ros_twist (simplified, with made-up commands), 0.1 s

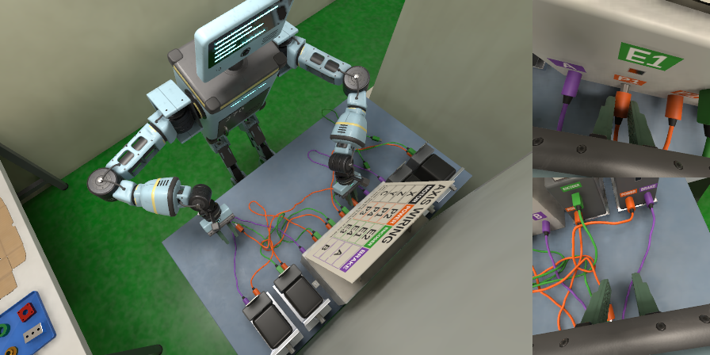R 469 -367 135, 57 0 -82, 0 -100 0, 31. L 653 112 45, 51 0 -86, 2 -100 1, 19. Base. Camera 808 -385 1198, -37 23 -90, 64 77 -7

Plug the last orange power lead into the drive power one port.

right_twist: {linear: {x: 0.000, y: 0.000, z: 0.000}, angular: {x: 0.00, y: 0.00, z: 0.00}}
right_gripper: {position: 0.031}
left_twist: {linear: {x: 0.014, y: 0.004, z: 0.000}, angular: {x: 0.00, y: 0.00, z: 0.00}}
left_gripper: {position: 0.000}
cmd_vel: {linear: {x: 0.000, y: 0.000}, angular: {z: 0.00}}
